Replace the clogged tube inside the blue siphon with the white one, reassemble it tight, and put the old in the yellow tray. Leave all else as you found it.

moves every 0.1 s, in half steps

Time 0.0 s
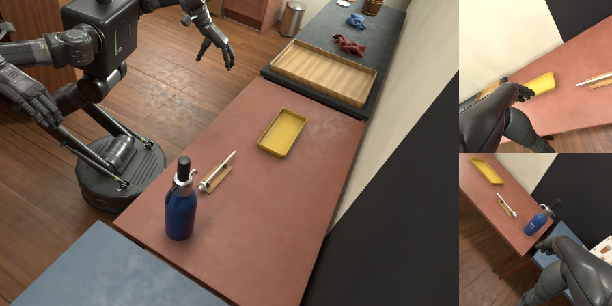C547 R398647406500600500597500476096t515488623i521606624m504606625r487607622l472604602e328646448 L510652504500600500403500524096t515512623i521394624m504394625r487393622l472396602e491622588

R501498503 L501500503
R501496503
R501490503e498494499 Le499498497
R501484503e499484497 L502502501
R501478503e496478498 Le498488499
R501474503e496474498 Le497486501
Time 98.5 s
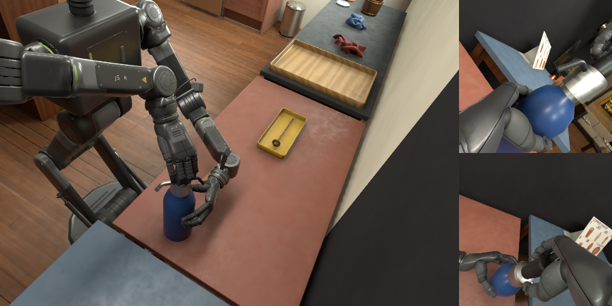C547 R494654377500600500567500425046t516516624i521578626m504577626r487578621l473580609e420577349 L495696378407509463463500593085t515501624i521401625m504401626r487401621l472405607e492687485

R498498501500394500500
R498498501500396500500
R499500502502406499500e438548463
R501498502502416499500
R501498502502420499500e474554474
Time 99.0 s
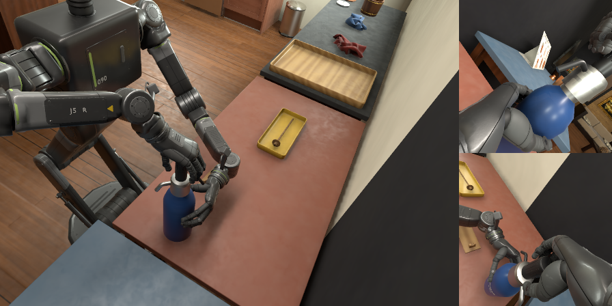C547 R493654377500600499600500502046t516516624i521578626m504577626r487578621l473580609e403588337 L495696377407509463463500593085t515501624i521401625m504401626r487401621l472405607e492687485

R502498501502420499500e489578468
R500498500500420500500e502588470
R500498500500414500500e518594476
R499498502500406500500e538582488
R499498502500398500500
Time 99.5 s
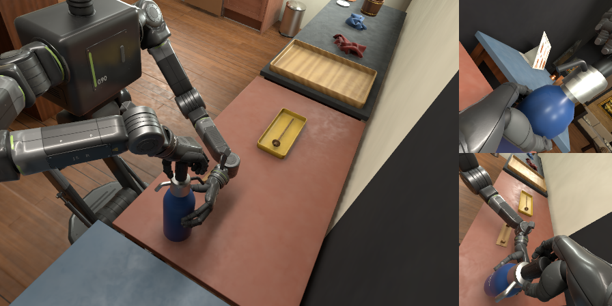C547 R493654377500600500573500569046t516516624i521578626m504577626r487578621l473580609e406609331 L495697377407509463463500593085t515501624i521401625m504401626r487401621l472405607e492687485

R499498504500394500500
R501498504500392500500
R501498504500390500500e593512529
R499498504500390500500
R499498504498390501500e591490544
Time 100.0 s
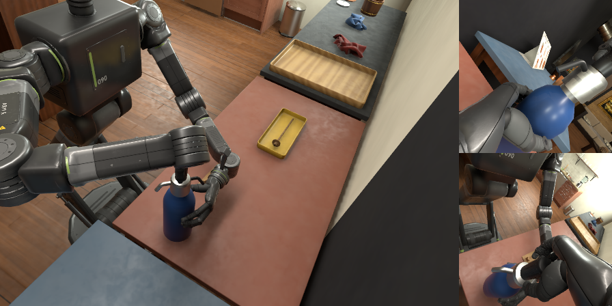C547 R493654377501600501487499599046t516516624i521578626m504577626r487578621l473580609e426614336 L495696377407509463463500593085t515501624i521401625m504401626r487401621l472405607e492686485

R499500504498392501500t500502500i500498500m500499500r500497500l500497500
R501498504498392499500t500508499i500495499m500498499e578478551
R501500504498390499500t500502500i500498500m500499500e567456554
R501496502496390499500t500508499i500495499m500497499e558430559
R499496502494400502500t499500500i500498500m500499500r500499500l500498500e541422557
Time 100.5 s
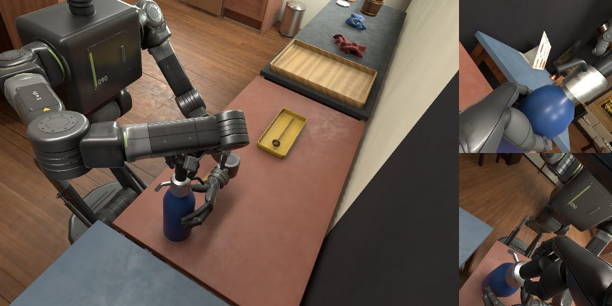C547 R494655377501600502412499547039t516521624i521574625m504575625r487575621l472577609e444606349 L495697377407509463463500593085t515501624i521401625m504401626r487401621l472405607e492687485

R498496501496416501500t499505500i500493500m500494500r500493500l500493500e528428550
R498496501498438501500i500496500m500489500r500489500l500490500
Ri500495500r500495500l500495500e507478517
Rt500503500i500495500m500495500r500495500l500496500
R500498500498500499500i500498500m500501500r500496500l500496500
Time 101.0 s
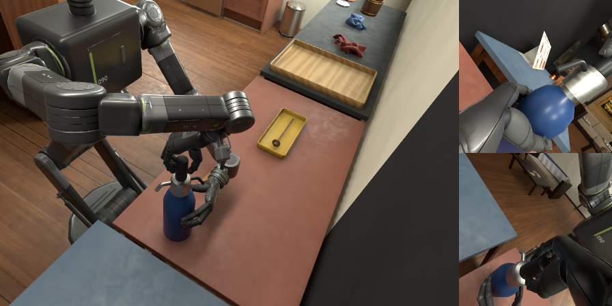C547 R493654377499600501400499505026t515525624i521567626m504565625r487566621l472568609e448596356 L495697378407509463463500593085t515501624i521401625m504401626r487401621l472405607e492687485

Rt501509498i500496499m500500499
R498498501t502516495i500492497m500498498
R496498501500510500500t502516495i500490497m500497499
R496498501500534500500t502517495i500488497m500495499r500498500l500498500
R496498501500564500500t502516496
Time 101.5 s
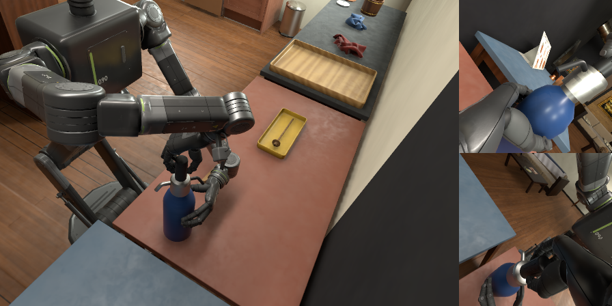C547 R494654377500600500401500514023t514528623i522567625m504565624r487562621l472564609e448596355 L495696378407509463463500593085t515501624i521401625m504401626r487401621l472405607e492687485

R496498501500592500500i499489497m500496499e469506469
R496498501500610500500t505516496e452500459
R497498503500618500500t506517495
R497500503502618499500
R497500505502620499500e408528436
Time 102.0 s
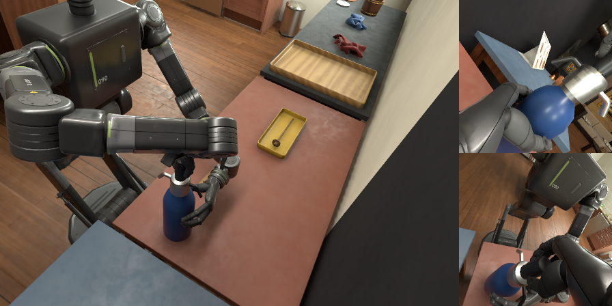C547 R493654377500600500450500586022t512528624i522566625m504564624r487560621l472562609e435598345 L494696378407509463463500593085t515501624i521401625m504401626r487401621l472405607e492687485

R497498505502620499500t507517495
R497498505502618499500
R497498505500618500500e399480472
R498498507500618500500
R500498506501612498500t508517495e421452499
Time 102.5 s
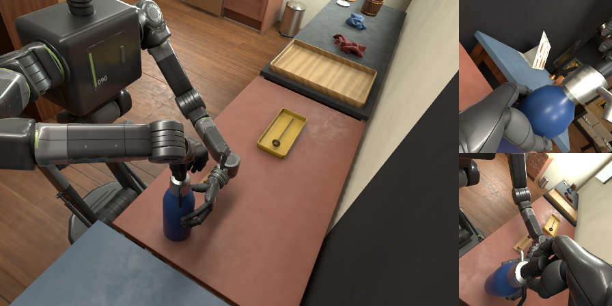C547 R493655377499600499547501588022t512528623i522566625m504564624r487560621l472562609e411597335 L494696378407509464463501593085t515501624i521401625m505401626r487401621l472405607e492687485

R500498506501600498500
R500498506501590498500
R500498508501580498500e482416540
R500498508500570500500
R498498507500564500500e510412559
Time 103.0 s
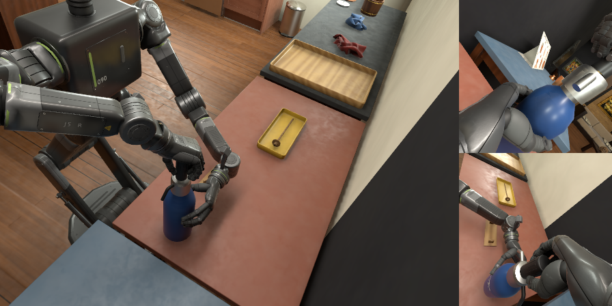C547 R494655377500600500595500531022t514528623i522567625m504564624r487560621l472562609e403579343 L495696378407509463463501593085t515501624i521402625m505401626r487401621l472405607e492687485

R500500506500564500500e515438548
R499500504500566500500e516466529
R499500504500568500500e523494508
R501500504499570498500e531510498
R501500504499582498500e548522495
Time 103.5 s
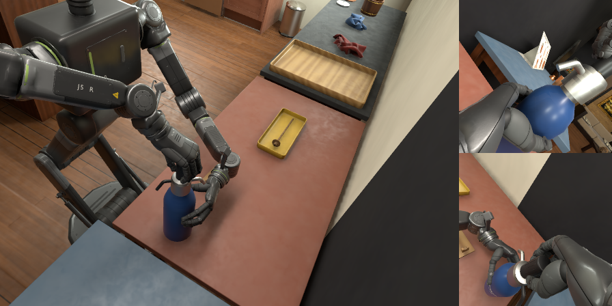C547 R494655377500600500597500475022t514528623i522567625m504564624r487560621l472562609e408572348 L495696378407509463463501593085t515501624i521401625m505401626r487401621l472405607e492686485

R501500504500598500500e574534498
R502498506500612500500e593524516
R504498505500616500500
R502500506500618500500
R499500504498618501500e591488568
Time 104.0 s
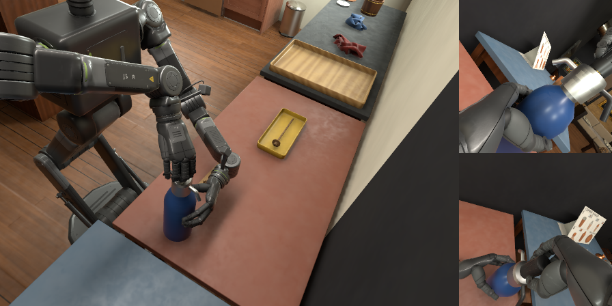C547 R494655377500600501537500407022t515528623i522567625m504564624r487560621l472562609e428575354 L495696378407509463463500593085t515501624i521401625m504401626r487401621l472405607e492687485

R499498502498618501500 Ll501501501
R499500502498618501500t507516496i498488497e571506555
R499500502500610500500e557506549
R499498502500590500500
R498498501500562500500 Ll500503501
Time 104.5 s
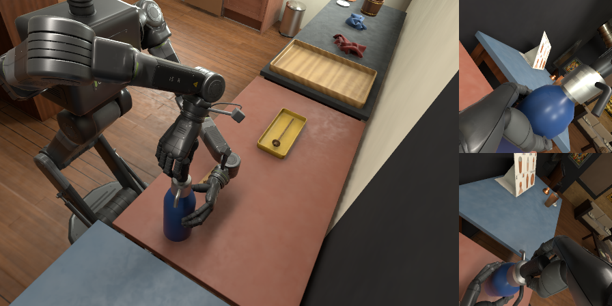C547 R494655377500600500452500412022t517528624i520567625m504563624r487560621l472562609e444575367 L495696378407509463463500593085t515500624i521401625m504401626r487401621l473405607e492686485

R498498501500532500500
Rt503516495m500498499
Ll501500500
hold
Rt502512497i500490498
R500498500500498500500t501504499i500497499m500499500 Ll499502501
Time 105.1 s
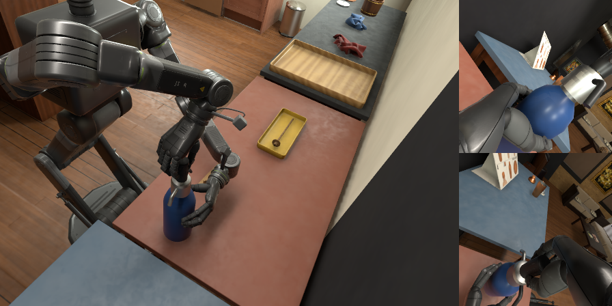C547 R493655377500600500436500423022t517528624i520568626m504563624r487560621l472562609e445576367 L495696377407509463463500593085t515500625i521401625m504401626r487401621l473405607e492686485

Rt500499500i500501500m500501500r500501500l500501500
R500498500500498500500t500499500i500501500r500502500l500502500
R499498502500494500500r500501500l500501500
R499498502500476500500t501500500i500501500m500501500r500501500l500501500
R499498502500454500500t501497500i500504500m500504500r500504500l500504500
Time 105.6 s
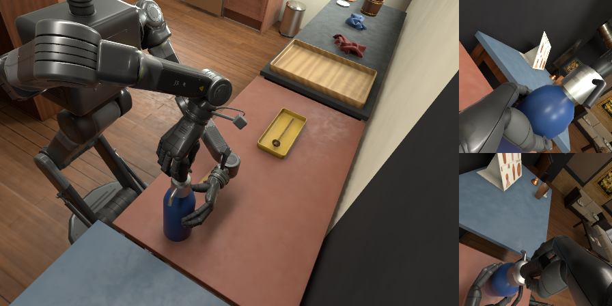C547 R494655377499600500441500419026t516526624i520570626m504565625r487562621l472564609e445576367 L495696378407509463463500593085t515500624i521401625m504401626r487401621l473405607e492687485

R499498502500424500500t500489500i500510499m500513500r500514500l500513500e469482486
R498498501499402498500t499485500i500513500m501519500r500520500l500518500
R496498501498390494500t499483500i500516500m501519500r501517501l500521499
R496498501502390491500i501510500m500511500r500514500e419496439
R496498501503390489500t499494500
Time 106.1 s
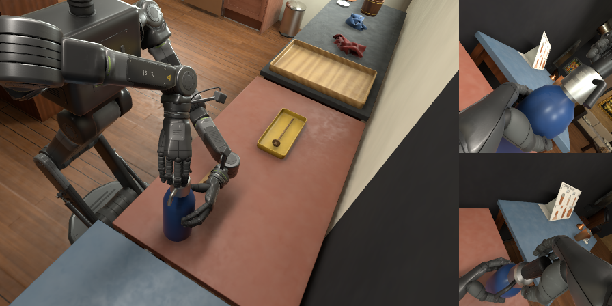C547 R494655377502600500510500401062t516509624i520586626m504586625r488583622l472587609e431573358 L495697378407509463463500593085t515501624i521401625m504401626r487401621l473405607e492687485

R498498501505390488500
R498498501508388490500e387572404
R498498501508392492500
R498498499509402494500
R499498498509416495500
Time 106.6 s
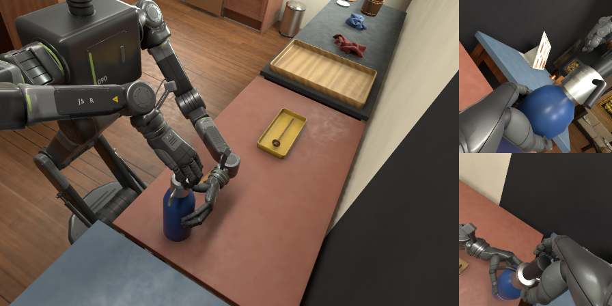C547 R493655377505599511591500459068t515505624i521589625m504588625r487589622l472590608e406587338 L495697377407510463463500593085t515501624i521401625m504401626r487401621l473405607e492687485

R502498499510424497500
R504498501510426499500
R504498499508428500500e492562477
R504498499508428500500e510582476
R502500499509420502500e532594481
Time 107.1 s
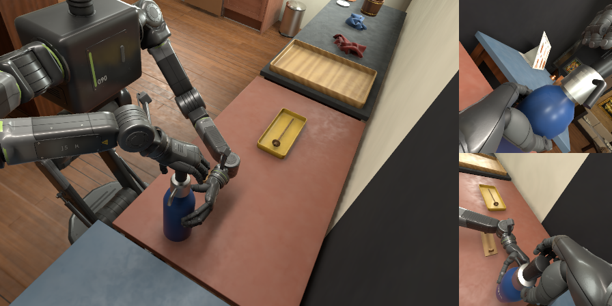C547 R494655377495598518597500522068t515505624i521589625m504588625r487589622l472590608e401602332 L495697378408510463463500593085t515501624i521401625m504401626r487401621l473405607e492687485

R502500501509412504500e554582492
R504500505510402506500
R504498507508394508500
R504498507506390509500
R502498508505388509500
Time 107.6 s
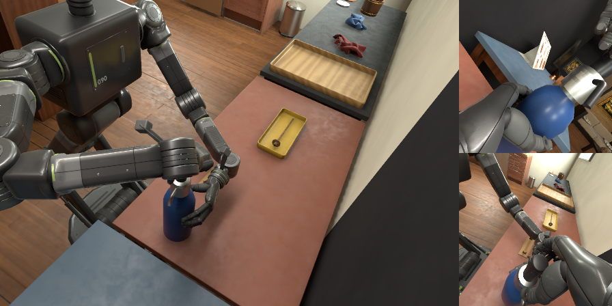C547 R494655377477596515555500583068t515505624i521589625m504588625r487589622l472590608e422616335 L495697378408510463463500593085t515501624i521401625m504401626r487401621l473405607e492687485

R500498508503388512500e626494567
R501498510499388513500e622486576 Lt499453493i500521502
R501498510495398512500e604478577
R499498511494412508500e577454570
R498498507493424506500e556420570
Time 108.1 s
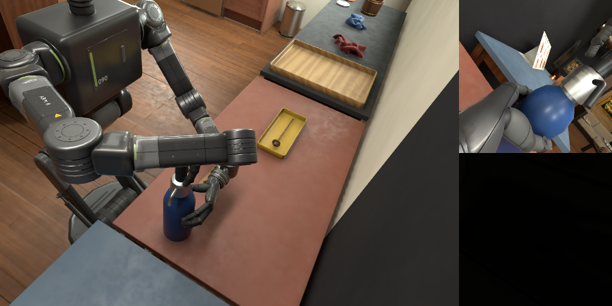C547 R494655378466593487460498592068t515505624i521589625m504588625r487589622l472590608e448612351 L495696378407509463463500593085t515501624i521401625m504401626r487401621l473405607e492686485

R497498505491422506500e550400584
R495498505489408507500e544404594
R495500505489400507500e533428582
R493512506489408507500
R495526505491424505500e512484530
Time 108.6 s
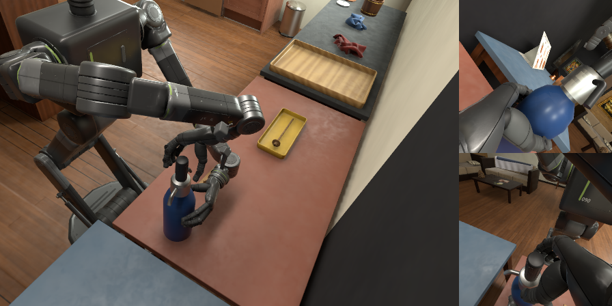C547 R494656378483589459407500538068t515505624i521589625m504588625r487589622l472590608e458593369 L495696378407509463463500593085t515500624i521401625m504401626r487401621l473405607e492687485

R495538504496446501500e508498514
R496540501498466501500t500507500i500495500m500495500r500495500l501492501e503506503
R496540501e506516500
R498528501t500506500i500495500m500495500r500495500l500493500
R498514501t500505500i500495500m500495500r500495500l500495500
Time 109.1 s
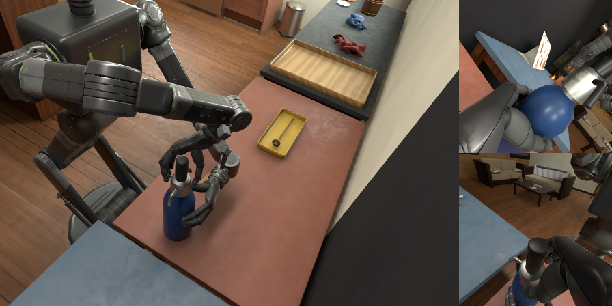C547 R494666378494588453401499511057t515512624i521584625m504583625r487584622l473582609e460594371 L495696378407509463463500593085t515501624i521401625m504401626r487401621l473405607e492687485

R501502502501500498500t500504500i500495500m500495500r500495500l500495500
R499498502t500504500i500495500m500495500r500495500l500494500
Rt500504500i500495500m500496500r500495500l500495500
Rt500499500i499500500m500501500r500495500l500499500
Rt501514498i499493499m500498499
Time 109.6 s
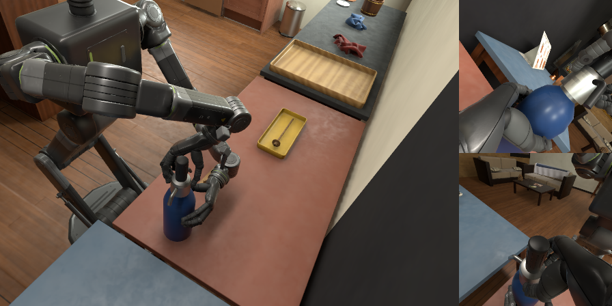C547 R494666378495589454401500511049t515514624i521579626m504579625r487576622l473575609e459594371 L495696378407509463463500593085t515501624i521401625m504401626r487401621l473405607e492687485

Rt502530493i499485498m500493499l500502500
R500498500500510500500t504542486i500477495m501489497
R500498500500530500500t504540487m501489498
R500498500500556500500t504540486i499474494m501486497r500497500l500498500
R502498499500582500500t505540486
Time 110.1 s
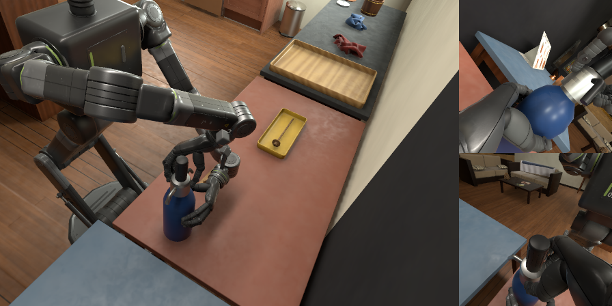C547 R494666378486589456405500530045t514519624i522579625m504579625r487574622l473576609e460597370 L495696378407509463463500593085t515501624i521401625m504401626r487401621l473405607e492687485

R503498497500596500500l500498500 Lt501453493i500521502l499502501
R503500497500602500500i499475494e482554451
R501500496501602502500
R498500494502604501500
R499500496500604500500e436526424
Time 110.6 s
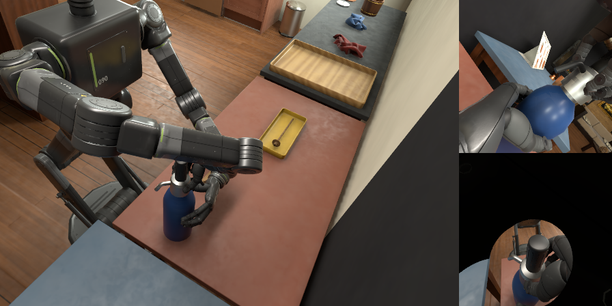C547 R494666377457588482461500592045t514518624i521578625m504578625r487572622l472574609e454607358 L495696378407509464463500593085t515501624i521401625m504401626r487401621l472405607e492687485

R497500497500606500500e414532412
R495500497502604499500e401544409
R495500495502604499500
R495500497502604499500
R496500499502604499500t506541485m500487497
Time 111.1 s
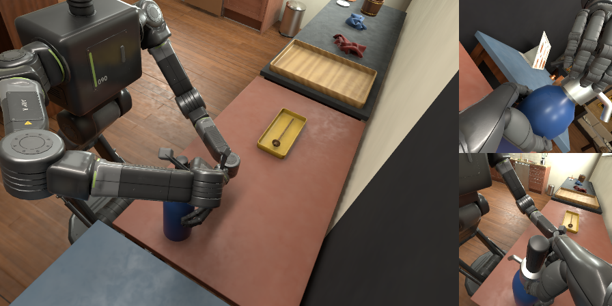C547 R494666376459589522548501588045t514518624i521578625m504578625r487572622l472574609e429613338 L495697378407509464463500593085t515501624i521402626m505402626r487401622l472405607e492687485

R494500500502604499500 Ll499500500
R492500502502604499500
R492500502501600498500e389474481
R493500504499586498500e417462494
R495500505499574498500e440456502
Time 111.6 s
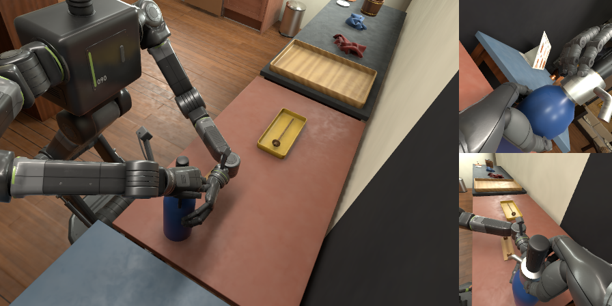C547 R493667376490589545598500522045t515518624i521579625m504578625r487571622l472574609e402609331 L495696378407510463463500593085t515501624i521402625m505402626r487401622l472405607e492686485

R496500507500564500500
R496500507502554499500
R496500507502546499500e489456511
R498500507500544500500e493478506
R498500509500546500500e491510496
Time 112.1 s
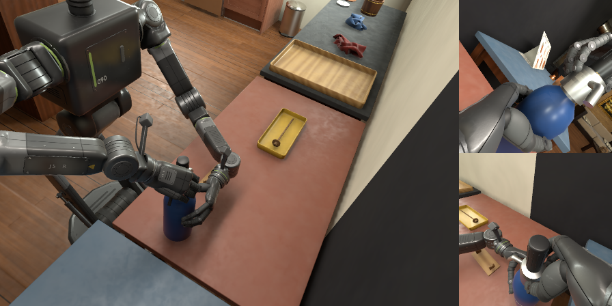C547 R493667377509588546598501480045t513519624i521579625m504578625r487571622l472574609e396598333 L495696378407509463463500593085t515501624i521402625m505402626r487401622l472405607e492686485

R501500510499550498500e495538489
R502500508499548498500t510540486m500485496e504536491
R504500507499544498500
R504500507499538496500t514540486r501495499
R504500507499532496500
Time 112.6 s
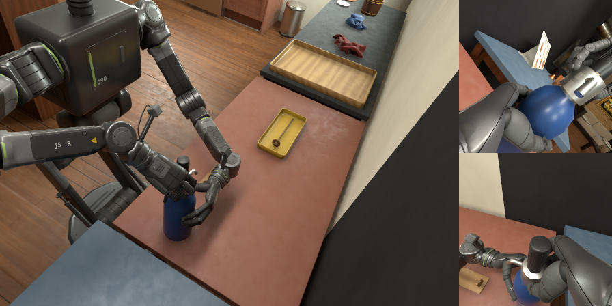C547 R493666378524589539584501445044t508520623i522578626m504579626r487572622l472574609e397604332 L495696378407509464464500593085t515501624i521402625m505402626r487401622l472405607e493686485

R505500505499522496500t518540486i498475494
R505500503
Rt520540485m500484495r500497499
R502500501499506496500
Lt502452494i499520502m499513500l501500500
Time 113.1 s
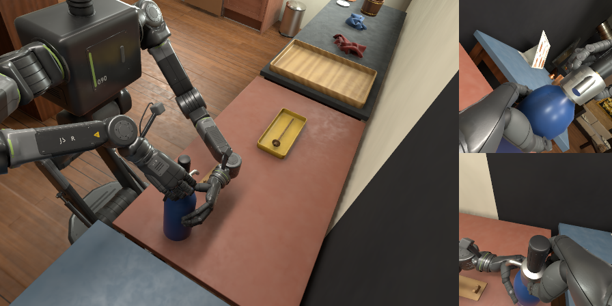C547 R494666378529589537578501437044t508520623i523578626m504579626r487571621l472574609e398604332 L495696378407509465465500594085t515501624i521402625m505402626r487401622l472405607e493686484

R503500503t521541485
hold
Rt515528493i498483497m500489498r500499500 Ll499502501
R503500503499504498500t503507500i499496500m500497500
R503500503499502498500t499499500i500501500m500501500r500501500l500501500
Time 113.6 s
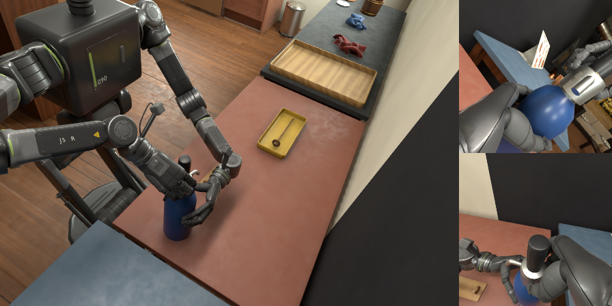C547 R494666378529588536578501437045t508519623i523579626m504580626r487571621l472574609e398604332 L495696378407509465465500594085t515501624i521402625m504402626r487401622l472405607e493686484

Rt500499500i500501500m500501500r500502500l500502500
Rt501499500i500502500m500502500r500503500l500503500
Rt501499500i500503500m500503500r500503500l500503500
R499492504t503493500i500506500m500507500r500509500l500509500 Lt501468499i500513502m500509500r500505501l500501500
R496470501500502500500t507487500i499511499m500511499r501513501l500514500 Lt500493501i500503501m500502500r500501500l500501500
